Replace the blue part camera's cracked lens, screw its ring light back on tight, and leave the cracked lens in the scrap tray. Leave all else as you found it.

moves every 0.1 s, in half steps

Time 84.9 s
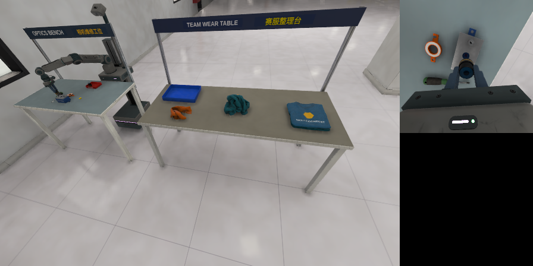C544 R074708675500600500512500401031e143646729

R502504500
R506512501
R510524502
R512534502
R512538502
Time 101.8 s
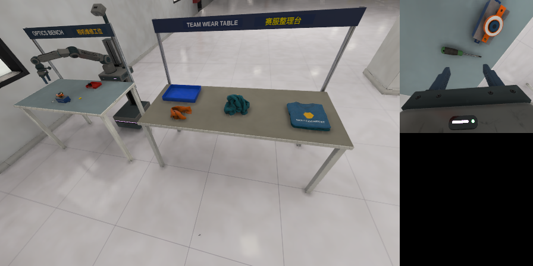C544 R053687696484599494525498403074e141631739

R429468566499494514500e479482525
R434472561499496514500
R453482544498496510500
R478492522
hold
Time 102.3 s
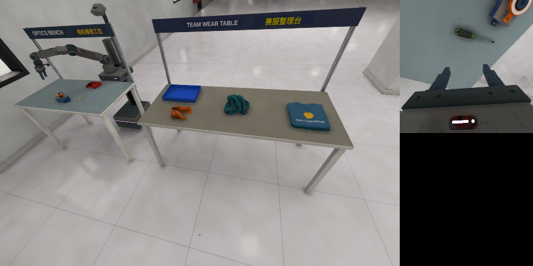C544 R039681709476597492529499404074e136627744

R500500500
hold
R502500498500502500500
R512502488503508496500
R525504476503516493500
R547506456505528487500
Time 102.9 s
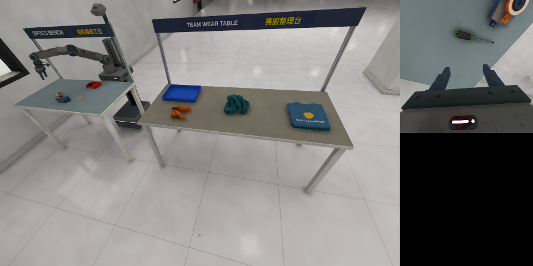C544 R041681707477597494524500403074e136628743

R566506439504540480500
R581508424502548476500
R584510420501550474500
R587510419497552473500
R587508419495552473500
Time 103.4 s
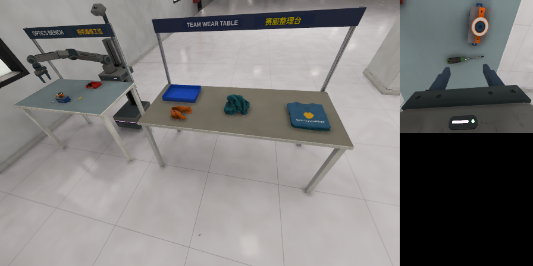C544 R060683689496600501485500401074e135637737

R587508417493552472500
R585508416491552474500
R583508414488552475500
R584504412486552477500e519514483
R584506412484552477500e534506480
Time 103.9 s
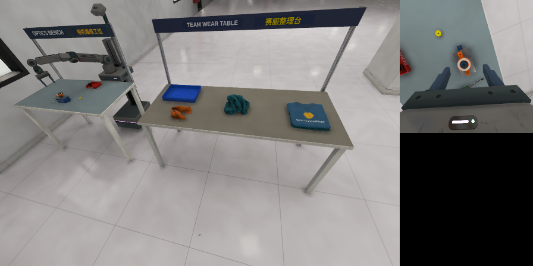C544 R082685667515598490443500418074e134643734

R582506410482552478500
R580504409481552482500
R580504409479554484500
R578506411478554486500
R578506411478552488500
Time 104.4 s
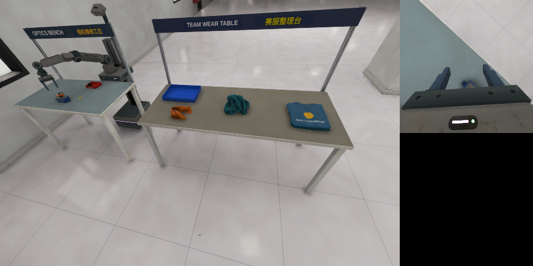C544 R102687644520591464412500452074e150639730

R574506410477552492500e588486486
R574506410475552493500e594492487
R574504410474552495500e596498489
R571504414474552497500e592506489
R567504415476550500500
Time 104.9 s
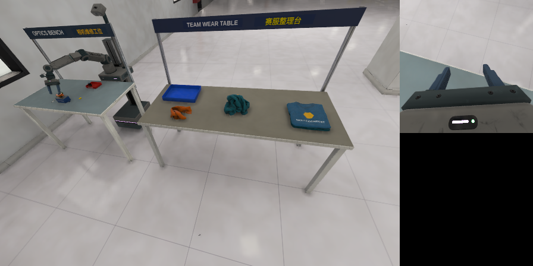C544 R120688622503580440400500495074e172638727

R561506422475548501500
R548504440481536503500
R532502459487524504500
R514500480493512503500
hold
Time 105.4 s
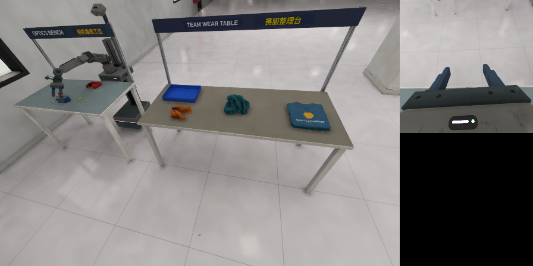C544 R131689608484571431402500522074e185644725

hold
R498500502500500500500
hold
B499500500
B494500500
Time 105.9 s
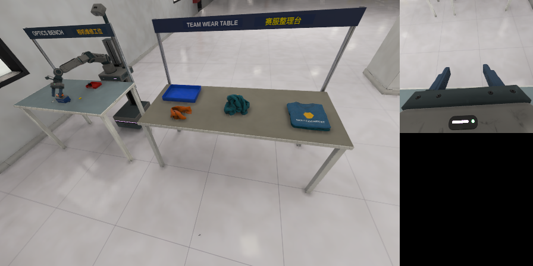C544 R131689609484571431403500523074e186644725

B487500500
B479500501
B472500502
B465500503
B459500503
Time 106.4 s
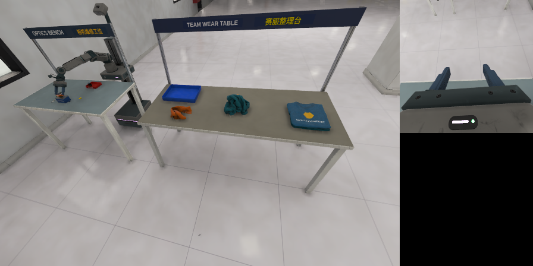C544 R133689619484571431403500523074e188644735

B452500503
B447500502
B441500502
B437500501
B432499501
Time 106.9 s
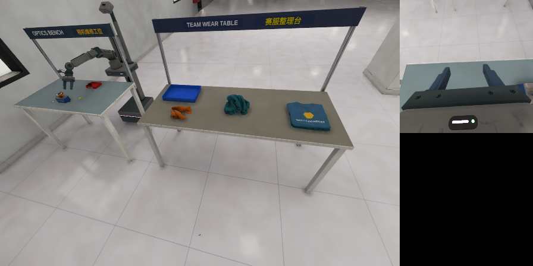C544 R141689645484571431403500522074e196644762

B429499501
B426499501
B424500499
B422500499
B421500499
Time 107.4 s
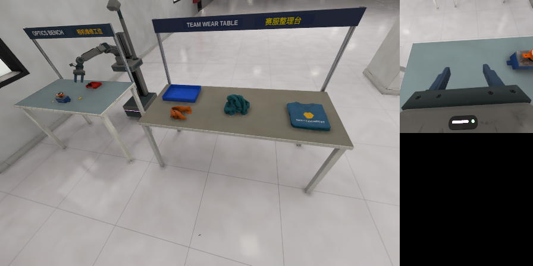C544 R151689681484571431402500522074e205644798

B421500500
B421500500
B422500500
B424500500
B427500501
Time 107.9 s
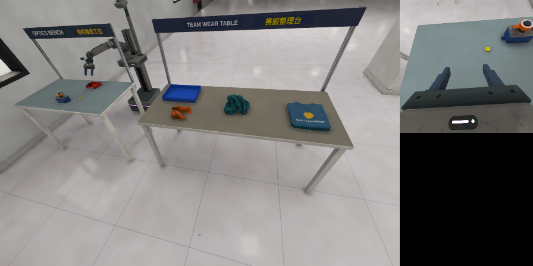C544 R161689719484570431402500522074e215644836

B430500501
B434500501
B438500500
B443500500
B448500500
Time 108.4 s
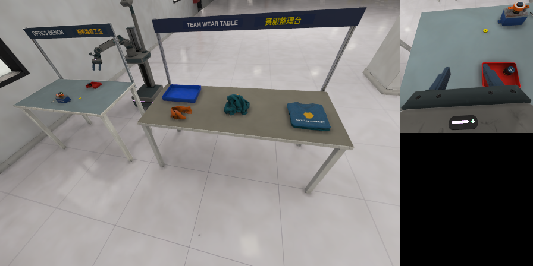C544 R170689751484570431402500522074e224644867

B454500500
B460500500
B467500500
B474500500
B481500500
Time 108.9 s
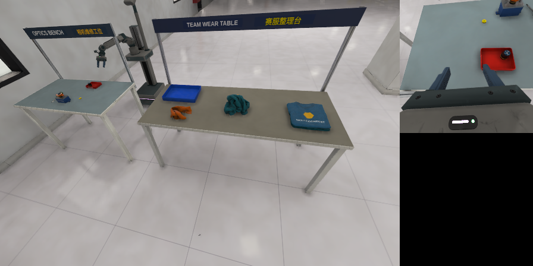C544 R175689769484570431402500522074e229644886

B488500500
hold
hold
hold
hold
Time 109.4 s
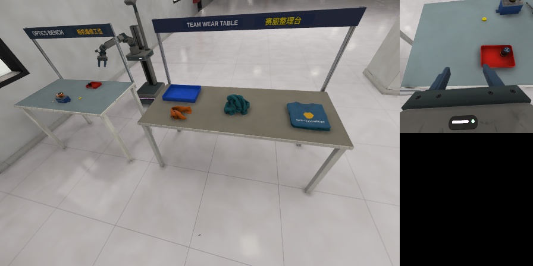C544 R176689772484571431402500522074e230644889

hold
hold
R500498502
R502492513496498501500
R505484529489496502500
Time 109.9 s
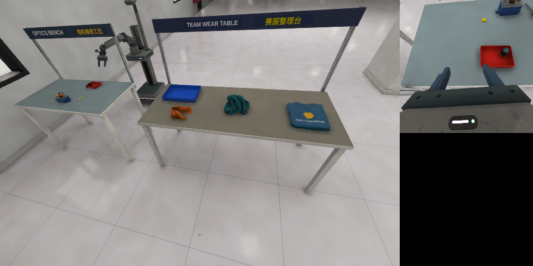C544 R176688774485569430402500521074e230643889

R508470554481492503500
R510460575475488503500e524392570
R511452592471488505500e515384584
R512452598468488506500e512400586
R514452600469486504500e516420578
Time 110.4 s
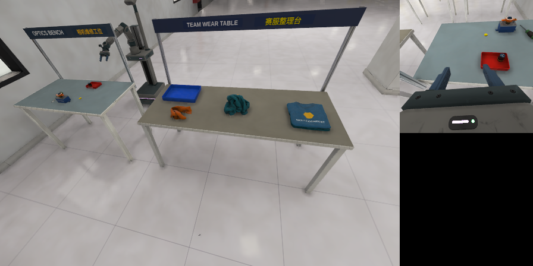C544 R179678794490550414401500512074e235618906

R512452600469486504500e520440569
R510448598467486504500e517448562
R512448598467486504500e507454560
R512446600465486502500e497456560
R512448600465486500500e487458559
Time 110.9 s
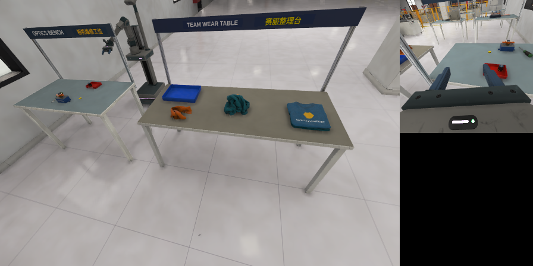C544 R182666819500524403400500500074e238605923

R512448598467486500500e479460557
R512452590469486500500e476466552
R509462571476488500500e478476539
R506474546484492499500
R504484521
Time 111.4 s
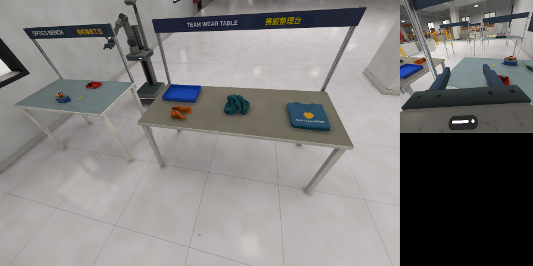C544 R184657837508504400400500492074e233597935

hold
hold
R500500498500498500500
hold
hold
B500500502
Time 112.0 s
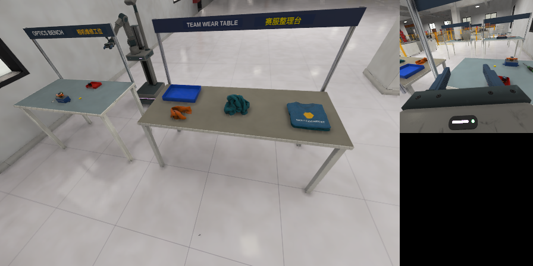C544 R185656837509504401400500491074e233597935

B500500507
B500500514
B500500523
B500500530
B500500538
